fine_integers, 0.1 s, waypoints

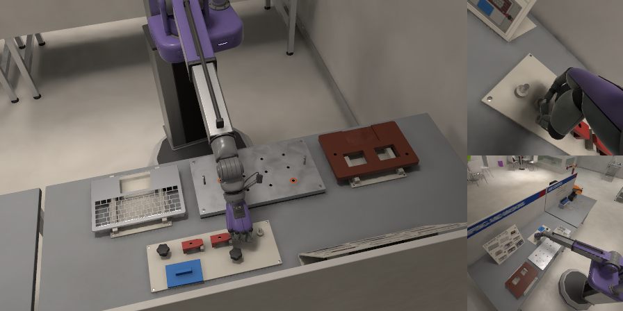R 877 -89 21, 0 0 -100, 99 -15 0, 0, tips 18 37 103, 19 56 103, 6 35 84, -8 31 76, -18 32 68. Base. Camera 1574 -338 1283, -62 20 -76, 36 93 -4
87654,-8863,2139,-23790,-20504,-12,0,1757,3693,10330,1930,5633,10251,622,3534,8386,-840,3073,7559,-1803,3156,6827,0,0,0

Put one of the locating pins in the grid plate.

87663,-8812,2622,-23792,-20505,-16,11,1968,4877,9615,2222,4543,9489,617,3407,8175,-854,3039,7406,-1623,3079,6587,50,-25,-1
